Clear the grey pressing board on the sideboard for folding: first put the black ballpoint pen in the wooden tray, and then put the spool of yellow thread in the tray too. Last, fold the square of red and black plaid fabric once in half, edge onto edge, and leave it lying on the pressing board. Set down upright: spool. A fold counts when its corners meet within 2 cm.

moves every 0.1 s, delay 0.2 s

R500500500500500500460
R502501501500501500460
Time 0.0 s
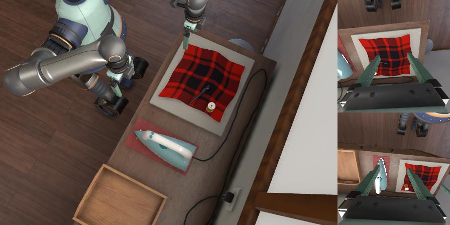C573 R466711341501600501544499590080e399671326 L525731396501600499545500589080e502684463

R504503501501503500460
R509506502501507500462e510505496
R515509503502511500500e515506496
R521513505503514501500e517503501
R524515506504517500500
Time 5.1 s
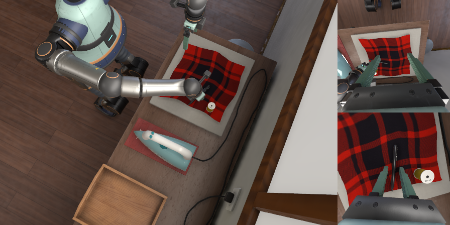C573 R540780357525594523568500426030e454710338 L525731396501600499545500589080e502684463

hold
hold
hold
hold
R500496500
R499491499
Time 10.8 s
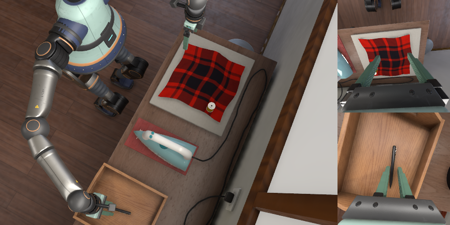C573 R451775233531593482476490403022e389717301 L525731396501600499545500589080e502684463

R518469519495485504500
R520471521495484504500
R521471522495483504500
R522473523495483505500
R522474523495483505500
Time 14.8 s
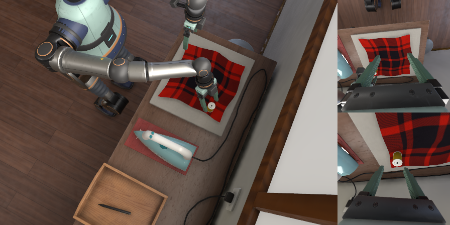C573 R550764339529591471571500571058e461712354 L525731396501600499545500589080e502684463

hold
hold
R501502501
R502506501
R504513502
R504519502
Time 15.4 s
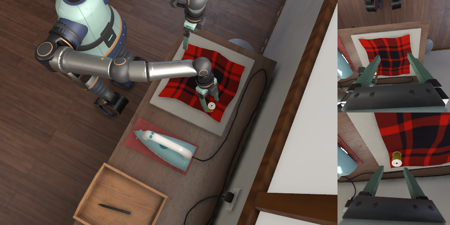C573 R551766340529591471570500571058e462713354 L525731396501600499545500589080e502684463

R503522503
R502522501
R501517500
R501511500
hold
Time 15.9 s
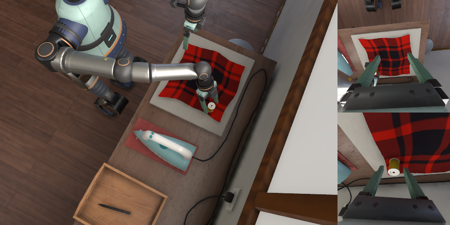C573 R552776341529591471571500571058e463720356 L525731396501600499545500589080e502684463

R500501500500499500463
R500501500
R500502500
hold
hold
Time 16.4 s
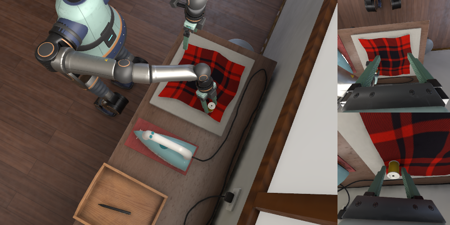C573 R552778341529591471570500572032e463720356 L525731396501600499545500589080e502684463

hold
hold
R499496500500501500493 L500501501500498500493
R499491499500501500504 L500503502500496500500
R496481495500502500500 L500505504500492500500
R492472490500503500500 L501508506500487501493
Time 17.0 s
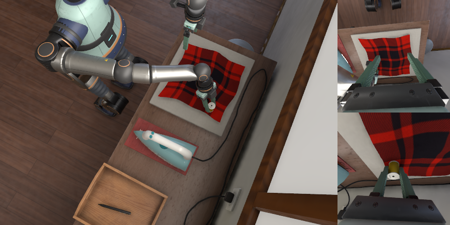C573 R552777341529591471570500571031e463719356 L525731397501600499543500590074e502684464

R487464484501505500500 L501510507499484501500
R482459479501507500500 L500511508499482501493
R479459475500508500500 L500511508500482501500
R477459472500509500500 L500511508500481501493
R475462470500509500500 L501511508499481501500
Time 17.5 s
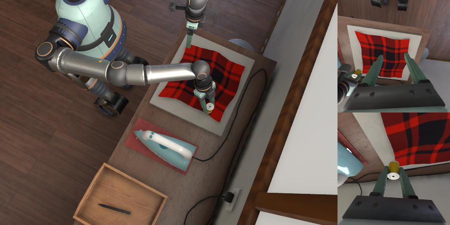C573 R545759333527591469576500564031e457706346 L526736400499600498516502599059e504685469

R473464469500509501500e482476484 L501511508499482500493e500498511
R472468467500509501500 L500511508500482500500e499497509
R471471465500508500500 L501511508500482501493e500499509
R469475462500508500500 L502512508499481501500e500500510
R467479461500509500500 L501512508499481501493
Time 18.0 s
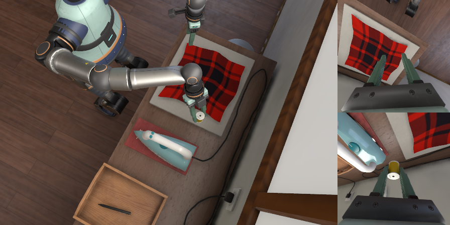C573 R531739315521591465586500551031e447695336 L526742405499600497481503598041e504684475

R466485460500509500500 L500511509500481501500
R467491459500509501500 L500511508500482501497
R466498459500509501500 L501511508500482501500
R465503459500508500500 L502511508499482501500
R466508459500508500500 L501511508499482500500
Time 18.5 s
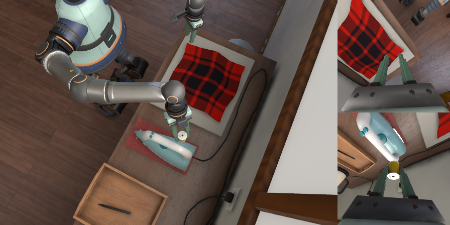C573 R513730293515591462593500536031e433692324 L527749409498600496447503585028e505685480

R467513459500509500500 L501511508500482501500
R468519461500509501500 L501512508500482501500e498498506
R468523462499508501500 L501512508500481501500e500501509
R469526465499508500500 L501511508499481501500e504507511
R470529465500508500500 L501512508499482501500e503506510
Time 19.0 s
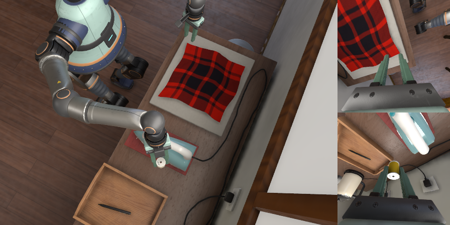C573 R494737271508591460598500520031e421696314 L527755414498600494421502562028e504685484

R472531467500508500500 L501512508500482501500e502505509
R472534467500509500500 L501511508500481500500e504509510
R474536470500508500500 L501511509500481500500
R476537472500508500500 L501511508499482501500
R478539474499508500500 L501511508499482501500e503508509
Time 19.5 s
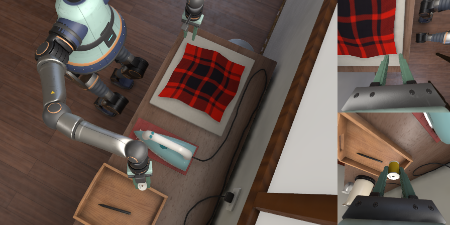C573 R478754252502591459600500504031e413704307 L528762418499600492405502530028e506689490

R482539479499506500500 L501511508500482501500e503510510
R489535487500504500500 L501510507500484501500
R494531493 L501508506500487500500
R498523497 L501505504500492500500
R499515499 L500502502500496500500e502504503
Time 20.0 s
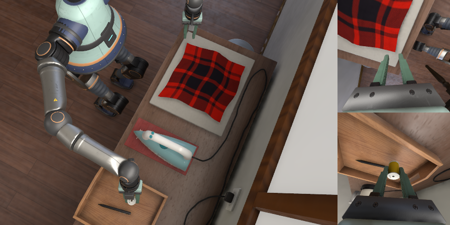C573 R469775241497591459600500493031e412714304 L528767422500600491400500497028e507692494

R500509501
R500506501500500500500
hold
hold
hold
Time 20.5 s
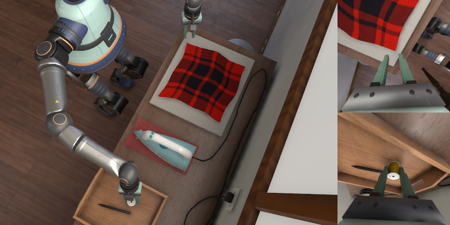C573 R469780240497591458600499492031e411715304 L528768423501600491400500492028e508693495

L501500499
L501500498
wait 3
R500506501501500501517
hold
hold
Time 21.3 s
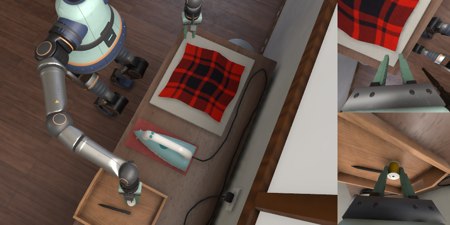C573 R469780240497591458600499492031e412715304 L528768423501600491400500492028e508693495

R501500500
hold
hold
R500498500
R500494500
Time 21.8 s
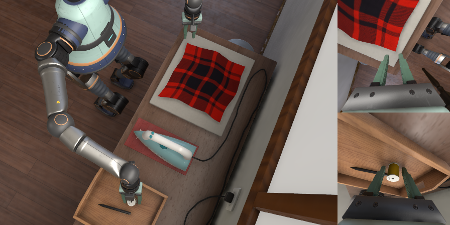C573 R469781240497591459600500492048e412716304 L529768423501600491400500492028e508693495

R500487501
R500479501500501499500
R501471506501502499500
R503465513502504499500
R505462523503507498500
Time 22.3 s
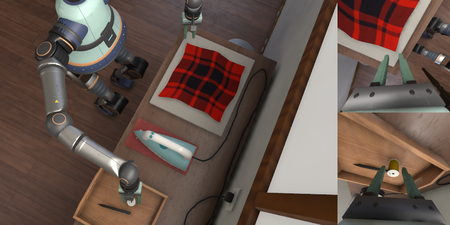C573 R469774241497591459600499491048e411712304 L529768423501600491400500492028e508693495

R507463532504509497500
R508465539505510497500
R509469542505510497500
R509471545505511497500
R510474548505511497500
